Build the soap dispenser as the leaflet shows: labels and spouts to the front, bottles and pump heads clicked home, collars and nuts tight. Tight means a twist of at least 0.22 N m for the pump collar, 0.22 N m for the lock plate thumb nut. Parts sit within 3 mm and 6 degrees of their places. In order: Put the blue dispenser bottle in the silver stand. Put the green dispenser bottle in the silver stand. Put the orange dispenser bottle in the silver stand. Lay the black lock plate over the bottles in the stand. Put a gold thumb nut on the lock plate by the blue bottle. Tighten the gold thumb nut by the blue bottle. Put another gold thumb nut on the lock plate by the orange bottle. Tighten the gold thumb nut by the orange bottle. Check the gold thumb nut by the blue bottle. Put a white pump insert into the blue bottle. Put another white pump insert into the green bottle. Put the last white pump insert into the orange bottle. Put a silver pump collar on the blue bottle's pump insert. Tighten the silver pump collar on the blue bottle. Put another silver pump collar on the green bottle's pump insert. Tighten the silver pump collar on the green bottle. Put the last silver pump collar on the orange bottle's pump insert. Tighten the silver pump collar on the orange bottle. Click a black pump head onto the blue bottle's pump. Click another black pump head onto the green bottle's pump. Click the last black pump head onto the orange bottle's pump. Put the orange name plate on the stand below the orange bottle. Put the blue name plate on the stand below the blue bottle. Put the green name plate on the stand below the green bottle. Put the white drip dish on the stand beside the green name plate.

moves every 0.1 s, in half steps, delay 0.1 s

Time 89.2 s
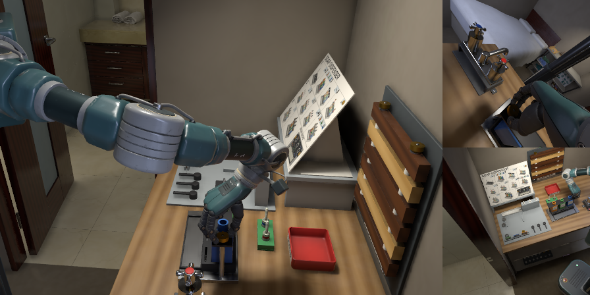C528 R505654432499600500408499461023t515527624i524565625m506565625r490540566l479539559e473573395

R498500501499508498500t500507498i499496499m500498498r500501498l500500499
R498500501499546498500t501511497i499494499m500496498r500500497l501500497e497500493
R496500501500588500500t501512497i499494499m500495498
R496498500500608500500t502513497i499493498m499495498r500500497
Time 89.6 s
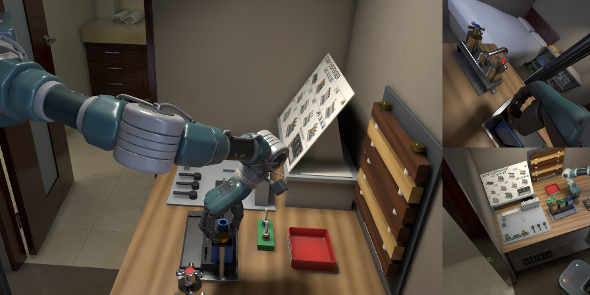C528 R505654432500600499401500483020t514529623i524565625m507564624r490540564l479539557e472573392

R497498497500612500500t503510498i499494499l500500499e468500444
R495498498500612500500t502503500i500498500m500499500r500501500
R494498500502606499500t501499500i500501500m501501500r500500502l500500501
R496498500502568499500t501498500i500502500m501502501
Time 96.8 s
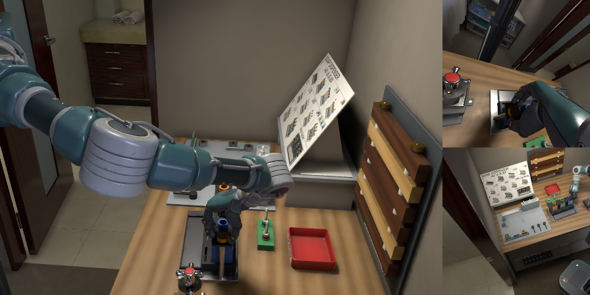C528 R505654431500600500414500550031t514524624i524570625m506570625r491540565l479539559e466574383

R496496501498386501500t501504501i500493501m500496501e533494558
R496496500498394501500t501505500i500494500
R498496501498434501500t500506500i500494500m500495500
R498498501500476500500t500504499i500497499m500498499
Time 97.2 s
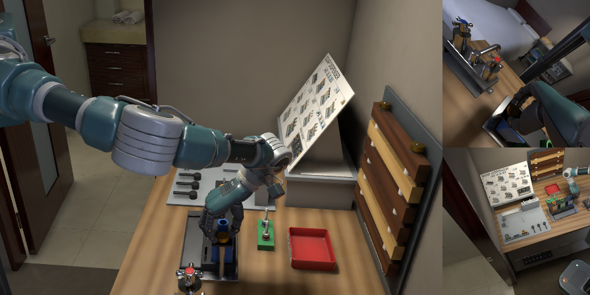C528 R505654432500600500404500471025t515526625i524566626m506567626r491540566l479539560e473573394

Rt501512497i499493498m500495498r499501498l500500498
R497500499500508500500t502519493i498489496m500493496r500500497l501500497
R496500501500546500500t502522492i498488496m500492496
R496498500499588498500t503522493i498487496m500492497r500500497l501501497e488504473
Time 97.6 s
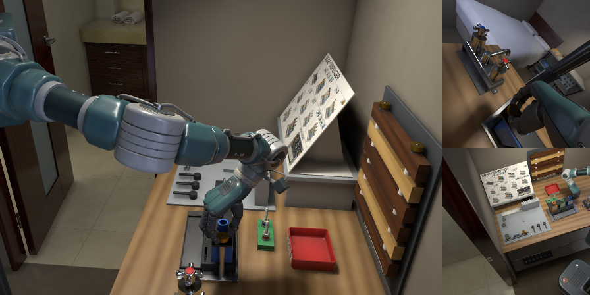C528 R505654432499600500406499467019t514530624i524564625m506563624r490540564l479539558e473573394

R496498500500608500500t503514496i499490498m500495499r500500497
R496498500500612500500t503511497i499493498m500497499r500500498l500500499
R496498500500612500500t501504499i500498499m500499499r500500501l500499501
R496498500502606499500t501500500i500501500m500500499r500500502e453490432
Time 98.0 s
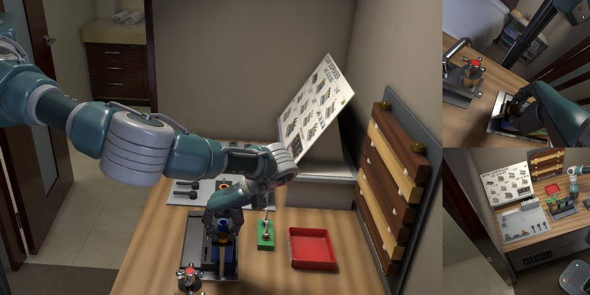C528 R505654432499600499406500534019t513529624i524564625m506563624r490540561l479540555e468574386

R496498500502568499500t501500500i500502500m500501500
Rt502499500i499503500m500502500
Rt502499500i499503500m500502500
R497498503500492500500t502496500i500505500m500504500r500500501l500500501
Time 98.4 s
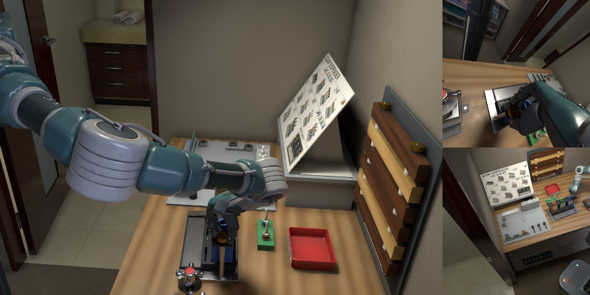C528 R505654432499600499435500576024t513527624i524566625m506566624r491540563l479539557e462572377

R494498502500454500500t502495500m500504501r500500502l500500502
R496498501499412498500m500504501
R500500504499392498500t501498500r500500502l500500502e549506573
R498498505500386500500t500504500i500497500m500498500
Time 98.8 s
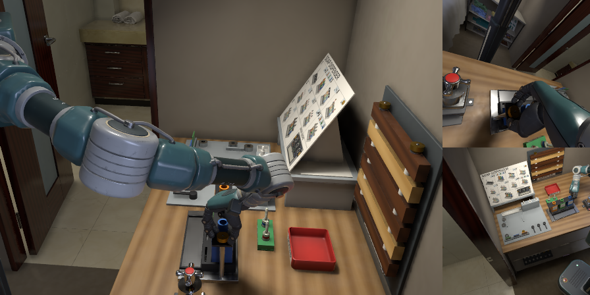C528 R505654431500600500414500550033t515522624i524571625m506570625r491540564l479539558e466574383

R496498501498386501500t500505500i500495500m500495500
R496498500498394501500t500505500e524494547
R496498500498434501500t500504500i500495500m500495500
R496498501498476501500t500504500i500495500m500495500
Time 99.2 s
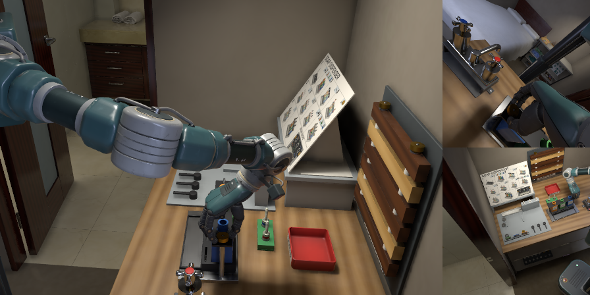C528 R505654432500600500404500471025t515526624i524567625m506566625r491540566l479539559e473573394

Rt500501500i499500500
Rt500508498i499496499m500498499l500500499
R498498501499508498500t501516495i499492497m500495497r499500497l501500497
R498498501499546498500
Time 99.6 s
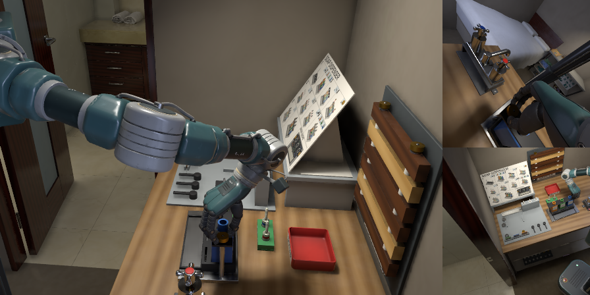C528 R505654432499600499408499461022t515528624i524566626m506563625r491540566l479539559e473573396

R497498499500588500500t501515496i499490498m500493498r500500497l501501497
R496498500502608499500t503515496i498490498m499493498r500500497l501501497e477506455
R496498500502612499500t503512497i498493498m499494498r500500498l500500498
R496498500502612499500t502505499i500498499m500498499r500500501l500499501
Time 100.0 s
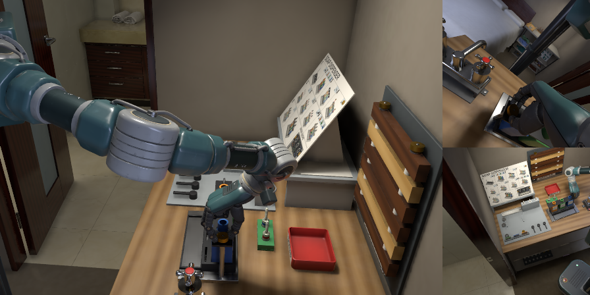C528 R505654432500600499403500525019t513530624i524564626m506562625r490540561l479540555e468574386

R496498500500604500500t501500500i500501500m501501500
R496498500500566500500t501499500i500502500m501502500
R496498500502526499500t502499500i500503500m500502500e490492485
Rt501498500i500503500m500502500
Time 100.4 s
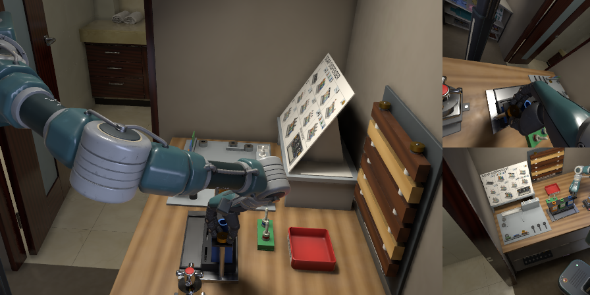C528 R505654432499600499433500574022t512528624i524565625m507565625r490540563l479539556e462573377

R497498503500492500500t502496500i500505500m500506500r500500501l500500501
R495500504499452498500t502495500r500500502l500500502
R497498503499410498500
R498498505500392500500r500500502l500500502e549508573
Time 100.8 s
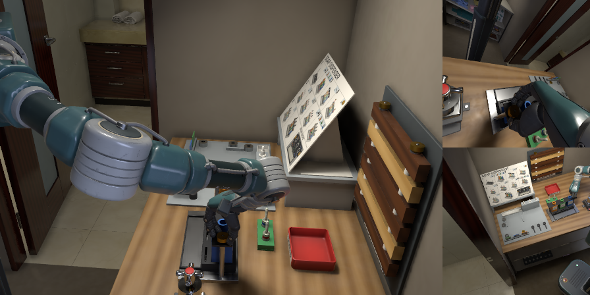C528 R505655431500600500425500566031t514524624i524570625m507570625r490540564l479539557e463573379

R497498503498388501500t501504500i500497500m500497500
R496498501498386501500t500505500i500495500m500496500
R496498500498394501500i500495500m500496500e524496547
R496498500498434501500t500504500i499495500m500495500
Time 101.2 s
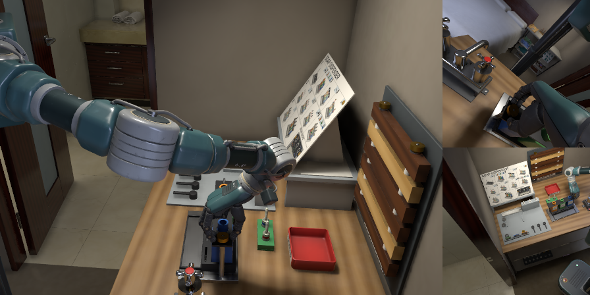C528 R505654432500600500401500490028t515525624i524568625m507568625r490540566l478539559e472574392

R498496501500474500500t500503500i499495500m500495500
R498498501t500499500i500499500m499500500
R498498501499508498500t501507499i500496499m499499499r500501499l501500499
R496500501499548498500t501514496i499493497m499495497r500500497l501501498
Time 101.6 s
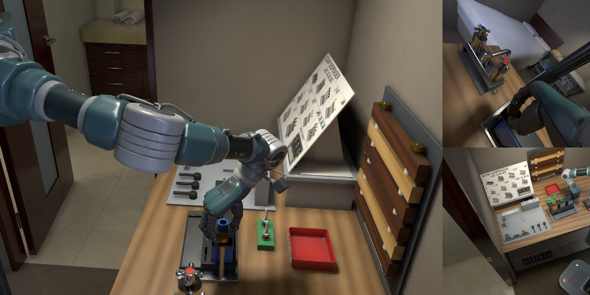C528 R505654432499600500408499461024t515527624i524565626m506565625r490540566l478539559e473573395

R496500501500588500500t502519495i498490497m500492497l501500497
R496498500500608500500t502513496i498491497m500495498r500500497l501500497e481504460
R496498500500612500500t502511497i499493498m500497499l500500499
R496498500502612499500t501503499i500498499m500499499r500500501l500500501
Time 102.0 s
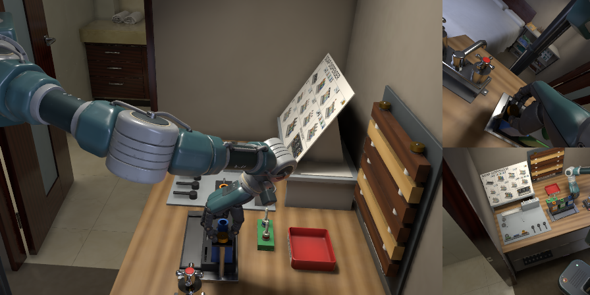C528 R505654432500600499401500514019t513529624i524564625m506563624r490540563l479539556e470574389

R496498500502604499500t501499500i500501500m500501500
R496498501502566499500t501499500i500502500m500502500
R496498501502526499500t502498500i500503500m500502500
Rt501498500i500503500m500502500
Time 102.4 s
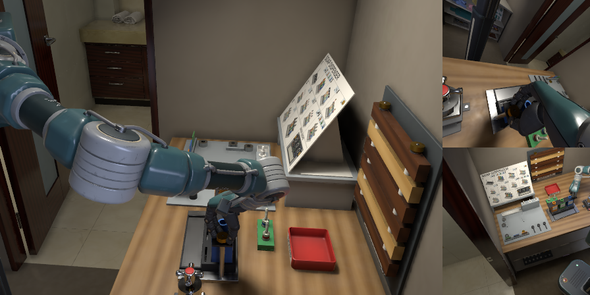C528 R505654432499600499433500574023t513527624i524565625m506565624r491540563l479539557e461573377

R496498501500492500500t501497500i500504500m500503500e507496508
R496498501500452500500t501497500m500503500e529500536
R496498501499410498500
R498500505499390498500i500502500m500502500r500500501l500500501
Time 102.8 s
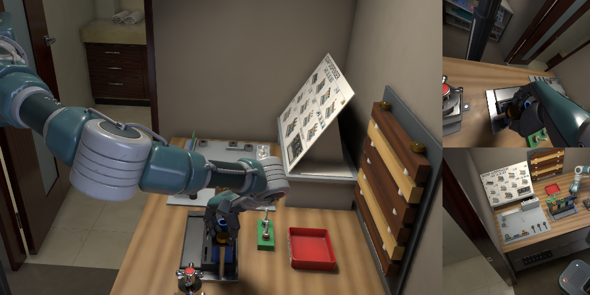C528 R505654432499600500425499566029t514524624i524570625m506568624r491540564l479539557e463573379

R497498503498388501500t501503500i499498500m500500501r500500503l500500502e541504568
R496498501498388501500t501504500i499496500m500498501l500500502
R496496501498394501500
R496498501498432501500t500503500i500496500m500496500e516492530
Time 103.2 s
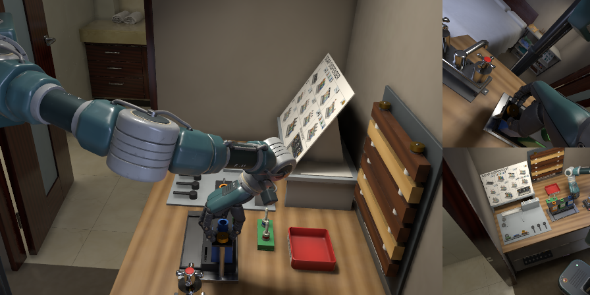C528 R505654432500600500400500490028t515525624i524569625m506568625r491540566l479539559e472574392

R498498501t500503500i500496500m500496500
Rt500498500i500501500m500496500
R497498499500506500500t500503500i500498500m501500500r500501499
R496500501499546498500t501510498i499495499m500497499r500500497l500501498
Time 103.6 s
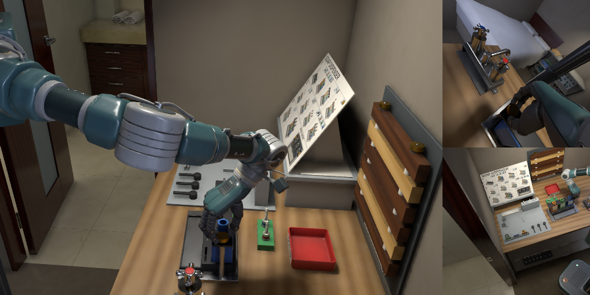C528 R505654432499600499408499461023t515527624i524566625m506564625r491540566l479539559e473573395

R498500501499588498500t501510498i499495499l501500497
R497498499500608500500i499495498m500497498r500500497l501500497
R495498498502612499500i499496499m500498499l501500499e467500442
R495498498502614499500t502502500i500499500m500499500r500500501l500500501
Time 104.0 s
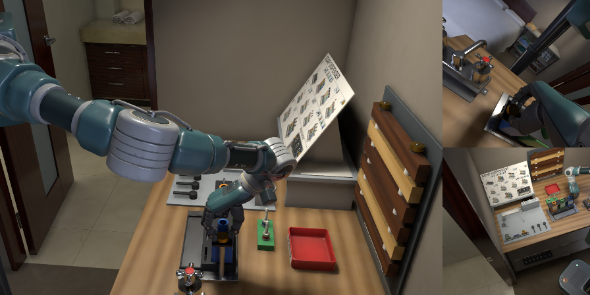C528 R505654432500600499401500514019t513530624i524565625m506563624r491540563l479539557e470574390

R493498498502606499500t502499500i500501500m500501500
R493498498500566500500t502498500i500502500m500502500l499500501
R496498500500524500500t502498500i500503500m500503500
Rt501498500i500504500m500502500
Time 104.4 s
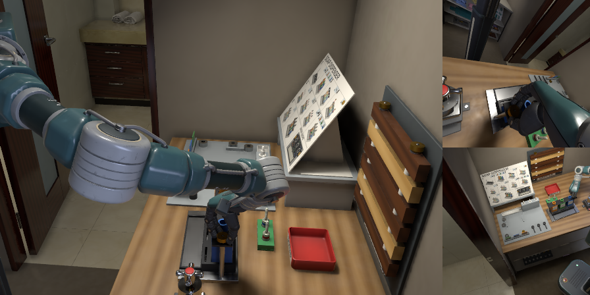C528 R505654431499600499433500574024t513527624i523566625m506565625r491540564l479539558e461573377

R497498503502494499500t500497500i500505500m500504500
R497498503500454500500t500497500m500503500e523502532
R496498501500410500500
R498498505500390500500m500502500r500500501l501500501
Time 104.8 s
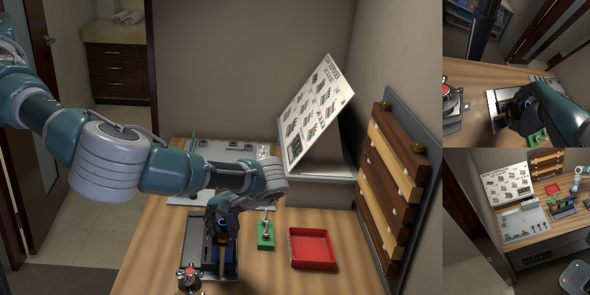C528 R505655431500600499425500566031t514524624i524571625m506569625r491540564l478539558e463573379

R497500503498388501500t501503500i500498500m500498500r499500502l501500502e541502568
R496498501498388501500t501505500i500492500m500496500
R496496501498394501500i500490500
R496498500498432501500t501504500i500495500m500496500
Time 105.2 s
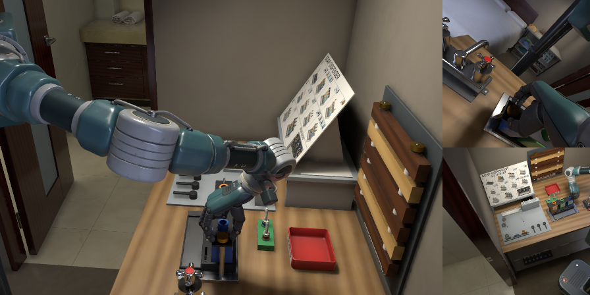C528 R505654432500600500400500490028t514526624i524569625m506568625r490540566l479539559e472574392

Ri500500499m500496501
R498498501500496500500i500497499m500499500
Rt501511497i499492498m500497498r500501498l500500498
R498498501499508498500t502519494i498488497m500493496r500500497e504494505
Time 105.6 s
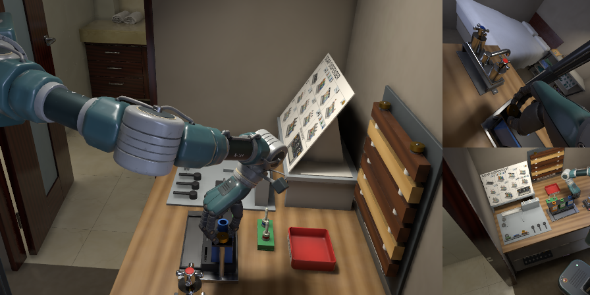C528 R505654432499600499408499461022t515527624i524566625m506564625r490540566l479539560e473574395

R498498501499546498500t502521493i498487496m500492496l501500497
R496498501500588500500t502521493i498486496m500492497r500500497
R496498500502608499500r500500497l501501497
R496498500502612499500t503513497i499491498m500496499r500500498l500500498e467500442
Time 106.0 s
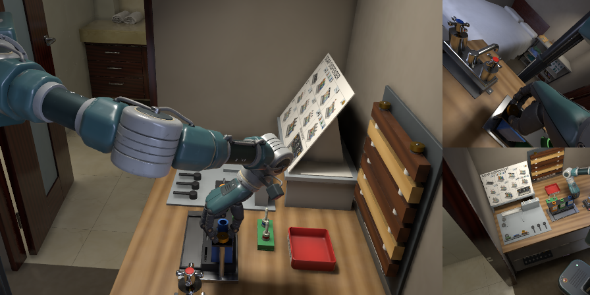C528 R505654432499600499400499504018t513530624i524564625m506562624r490540563l479539556e470575389

R496498500500612500500t502504499i499498499m500499499r500500501l500500501
R496498500500604500500t502500500i500502500m500501500
R496498500502566499500t502499500i500503500m500501500
Rt502499500i500503500m500502500r500500501
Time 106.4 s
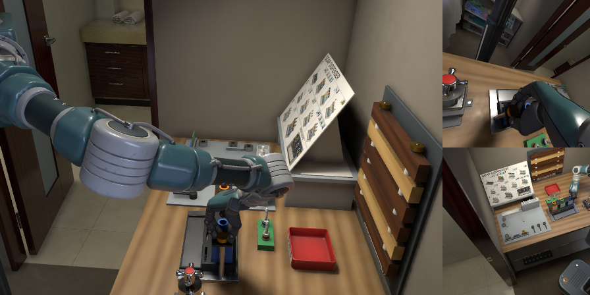C528 R505654432499600499432500573021t511528624i524565625m507564624r490540563l479540557e461573377

Rt502498500i500503500m500502500
R497500503499492498500t502497500i500504500m500504500
R496500501499452498500t501497500m500503500e529502536
R496498501500410500500
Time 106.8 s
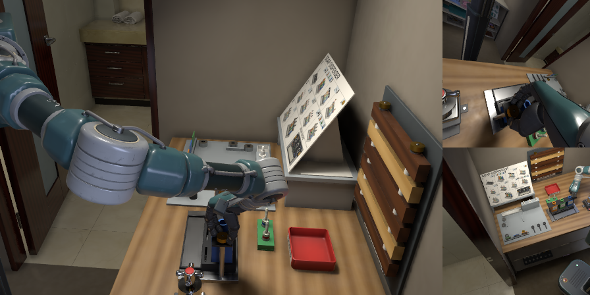C528 R505655432499600500433500574027t513525624i524568625m507566624r490540563l479540557e461573377

R498498505500392500500t501499500i500502500m500502500r500500501l500500501
R498498505498388501500t502503500i500497500m500499501r500500503l500499503e541504570
R496498501497386499500t501505500i500495500m500497501
R496498500498394501500
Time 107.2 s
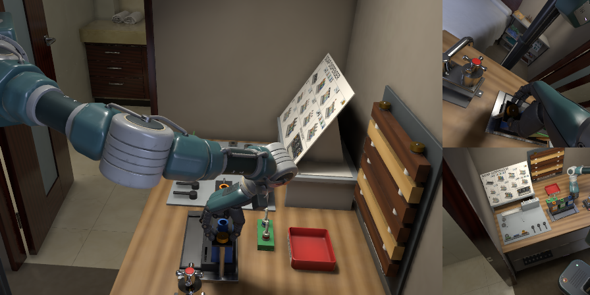C528 R505655432500600500401500511030t514524624i524570625m507569624r490540565l479539558e470574390

R496498500498432501500t500503500i499495500m500496500
Rt500499500i499499500m499500500
R498498501500496500500t501507499i499496499m499497499r500501498l500501499
R498498501500508500500t501515496i499493498m500495498r500500497l501500497
